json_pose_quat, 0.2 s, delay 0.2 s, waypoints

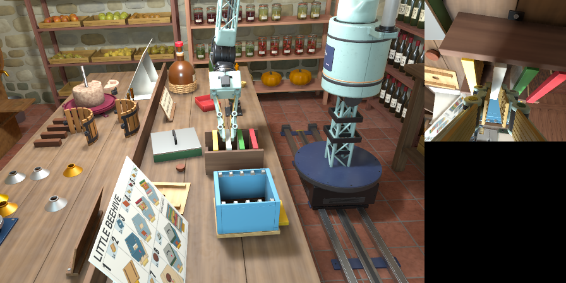R 671 590 115, 0 77 -64, -100 0 0, 16. Base. Camera 716 1648 706, 1 -86 -50, -100 1 -4
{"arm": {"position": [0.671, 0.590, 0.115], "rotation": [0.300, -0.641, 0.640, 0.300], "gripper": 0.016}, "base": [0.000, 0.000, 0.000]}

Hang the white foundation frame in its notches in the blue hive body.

{"arm": {"position": [0.671, 0.590, 0.136], "rotation": [0.310, -0.634, 0.638, 0.308], "gripper": 0.010}, "base": [0.000, 0.001, 0.000]}
